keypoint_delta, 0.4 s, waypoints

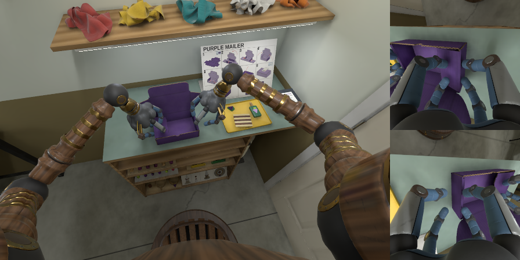R 27 711 527, -42 90 -10, -78 -31 54, 57, tips 0 -39 179, 39 0 179, 0 38 179, -39 0 179. L -192 715 474, 31 94 14, -49 28 -83, 51, tips 0 36 177, 36 -1 177, 0 -34 176, -36 1 177. Base. Head -7 57. Camera 1643, 0 84 54, 100 0 0

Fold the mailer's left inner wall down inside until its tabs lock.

R491477497492497510514506494t500507500i491500500m500491500r505500500 L507508504508490534459521450t500479491i469500486m500529486r531499485 B500500500
